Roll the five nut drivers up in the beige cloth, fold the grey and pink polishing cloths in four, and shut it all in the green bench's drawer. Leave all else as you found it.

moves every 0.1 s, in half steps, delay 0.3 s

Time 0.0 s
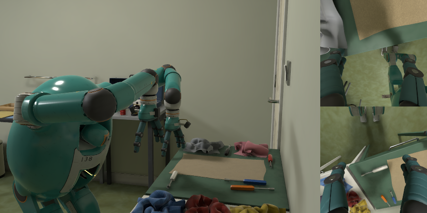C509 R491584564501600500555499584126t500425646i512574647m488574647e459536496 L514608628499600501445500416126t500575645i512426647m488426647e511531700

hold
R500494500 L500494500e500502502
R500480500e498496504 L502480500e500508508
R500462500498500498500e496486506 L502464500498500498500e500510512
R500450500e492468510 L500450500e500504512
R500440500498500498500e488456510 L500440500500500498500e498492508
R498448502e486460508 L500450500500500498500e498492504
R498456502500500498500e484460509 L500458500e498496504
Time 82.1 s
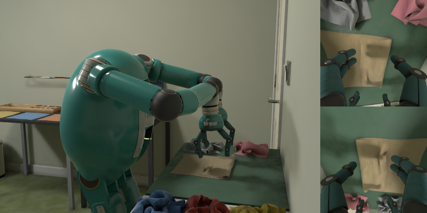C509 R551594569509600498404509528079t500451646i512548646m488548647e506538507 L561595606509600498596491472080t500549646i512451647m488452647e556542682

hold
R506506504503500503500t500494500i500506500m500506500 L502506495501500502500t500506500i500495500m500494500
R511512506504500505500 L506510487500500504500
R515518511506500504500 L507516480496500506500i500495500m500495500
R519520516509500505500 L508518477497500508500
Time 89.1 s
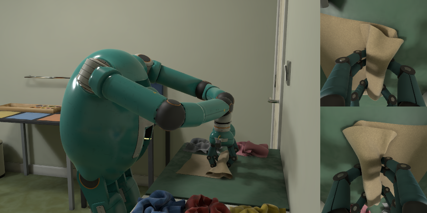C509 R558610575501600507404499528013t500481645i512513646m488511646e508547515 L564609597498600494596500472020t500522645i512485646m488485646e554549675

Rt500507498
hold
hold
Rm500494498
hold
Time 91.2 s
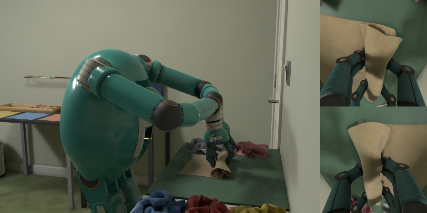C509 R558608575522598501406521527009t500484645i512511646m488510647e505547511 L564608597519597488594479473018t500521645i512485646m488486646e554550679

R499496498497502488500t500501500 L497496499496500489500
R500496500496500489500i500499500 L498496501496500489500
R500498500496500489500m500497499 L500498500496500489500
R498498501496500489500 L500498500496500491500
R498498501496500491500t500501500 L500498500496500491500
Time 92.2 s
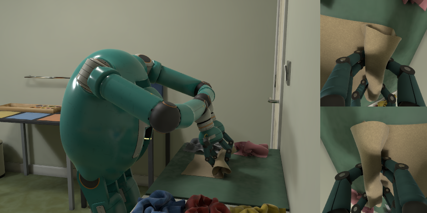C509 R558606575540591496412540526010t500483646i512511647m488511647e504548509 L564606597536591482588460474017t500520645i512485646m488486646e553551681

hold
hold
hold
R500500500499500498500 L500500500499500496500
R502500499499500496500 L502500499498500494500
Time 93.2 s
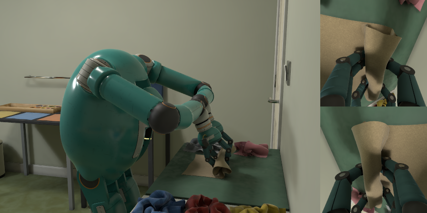C509 R559606575546589494415546525010t500483646i512511647m488511647e503548509 L565606597542589480585454475017t500520645i512485646m488486646e553552682

R506498498495500487500 L506498500496500489500
R506498498495500487500 L506498500497500486500
R506498498495500487500 L506498498497500486500
R506498498495500487500 L504498499495500487500
R506498498497500486500 L504498499495500487500e500502500
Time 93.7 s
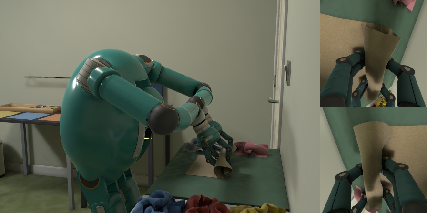C509 R561605574555583491420556523010t500483646i512511647m488511647e503550509 L567605597551583478580445477017t500520645i512486646m488486646e552553682

R506498498497500486500 L506496500497500486500
R506500498495500487500 L507496497497500486500
R507498497495500487500 L507498497495500487500e501496497
R507498497497500486500m500498500 L506498498495500487500e508480493
R507500497497500486500 L504498494495500487500e521446477
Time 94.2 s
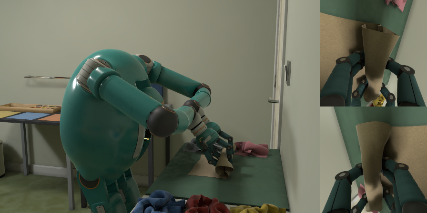C509 R562605574565575488428566521010t500483646i512511647m488510647e502551510 L568604596561575475572434479017t500520645i512486646m488486646e552554682

R506500498497500486500 L505500496495500487500e531416460
R508500499495500487500m500498499 L505500496497500486500e530402445
R508500499495500487500 L506500500497500488500e521402434
R507498497497500486500 L508498499496500489500e510406427
R506500498497500486500 L509500501496500489500e501418425
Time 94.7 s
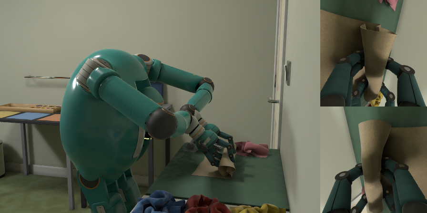C509 R565604573574566486437575518010t500483646i512511647m488510647e502554510 L570604595570565472563424482017t500520645i512486646m488486647e558538674

R506500498496500489500 L509498501497498488500e493436428
R506500498496500489500 L508498499498498490500e490452435
R506500498496500491500 L506498500496500491500e488468449
R506500498497500493500 L506500500497500493500e488478459
R506498498499500492500 L506498500498498494500e489484468
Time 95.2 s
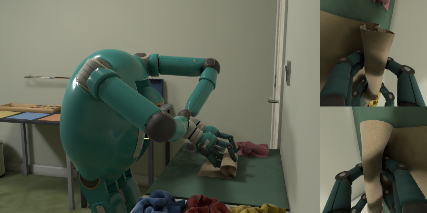C509 R567604573581556483446583515009t500484646i512510647m488510647e501556511 L572603595578555470553417485017t500520645i512486646m488486647e558518655

R504500499500500494500 L504498499500500494500e492490475
Le497496486
hold
hold
hold
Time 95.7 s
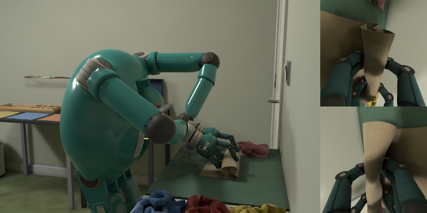C509 R568604572585550482452587514008t500484645i512510647m488509647e501557512 L574603594581550469548413486017t500520645i512486646m488485647e556515647

hold
hold
hold
hold
R500498500
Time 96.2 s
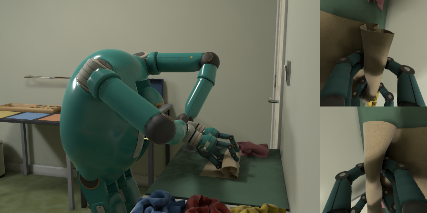C509 R568604572585550482452587514008t500484645i512510647m488509647e501557511 L574603594581549469547413486017t500520645i512486646m488485647e556515647

Rt500498500i500503500m500503500 L498498501499498503500t500497499i500501499m500502499
R500496500t500496500i500508500m500508500 Lt500502501i500494500m500495500
Rt500494500i500510500m500511500 L501498502t500505501i500491500m500491500
R500496500501498502500i500508500m500509500 L501498502501500502500t500506501i500491501m500491500
Ri500505500m500506500 Lm500493499
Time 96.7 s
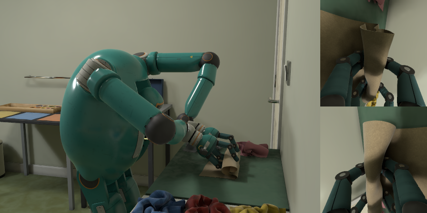C509 R568603572585550482452586514012t500482646i512513647m488512647e501557511 L574603595581550470549414487018t500520645i512484646m488484647e556514648

R500496500m500503500 L500496500t500502500i500497500
R498498501m500502500 L500498500501500502500m500498500
Lm500501500
Li500501500
Rm500499499 Lm500502500
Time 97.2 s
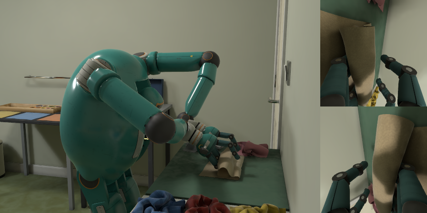C509 R568603572584551483451586514026t500478646i512521647m488522647e501556511 L574602595581551470549414486033t500525645i512475647m488474646e556514648

Lm500502500
Rm500498499
hold
R499500498499500503500m500498500 L499500503m500502500
R498500494 L500500506
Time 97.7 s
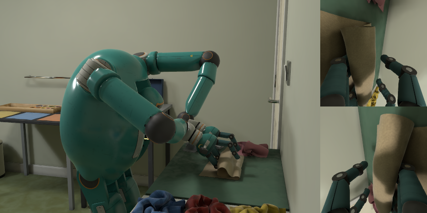C509 R568603572585551483451586514026t500478646i512521647m488522646e501556511 L574602595580552470550414486032t500525645i512476647m488475646e556513648

R498498490500502500500m500498500 L504500509
R497500486500502500500m500498500 L504500511503498501500
R495500483 L504500516503496501500
R494500479499502503500 L505498519503496501500
R492500480 L506500521e501490508
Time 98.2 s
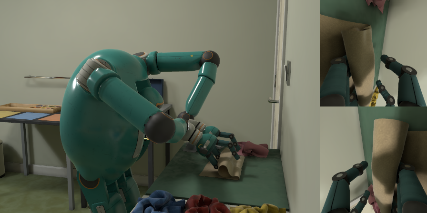C509 R568603571584551482450586514026t500478646i512521647m488521646e500556510 L574602596580552470550415486032t500525645i512476647m488477646e556513649

R492498480501502502500 L506500521503498501500
R492500475501502502500 L506498521503496501500m500500501
R492500475499502503500 L507500523503496501500
R493500477499502503500 L507500523504496500500m500499500
R494500479 L507500523504496500500
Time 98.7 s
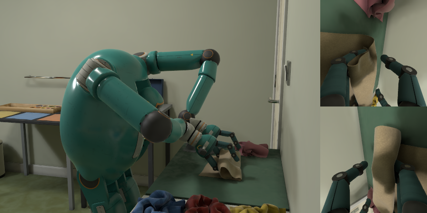C509 R566603564583553481449585515026t500478646i512521647m488521647e497554505 L576602602581553474551416485032t500525645i512476647m488477647e557511652

R493500477499502503500 L509498522503496501500
R492500475 L508500520503496501500
R492498475501502502500 L506500521503496501500
R493500477501502502500 L506500521503496501500
R493500477499502503500 L507500523503496501500e504500522
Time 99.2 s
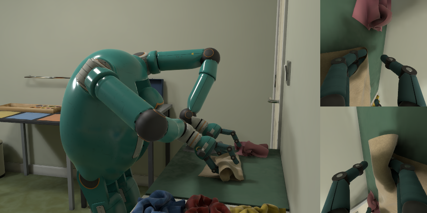C509 R564603558581554479448584515026t500478646i512521647m488521647e494551501 L578602608581555479553416485032t500525645i512476647m488476647e558510656

R493500477 L506500521503496503500e505504528
R494498479499502503500 L505500519503496501500e504506526
R495498483 L507500517503498501500
R496500484 L506500515503498501500
R495502487 L505500513
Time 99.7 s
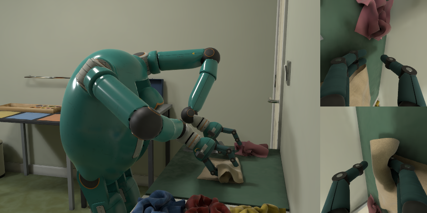C509 R562603552580556478447583515026t500478646i512521647m488521647e491549498 L579602614581557483555418485032t500525645i512476647m488476647e558510661

R496500491501502502500 L501500508502498499500
L500500504
R499498498500500500500m500499500
R500500500
R500500500
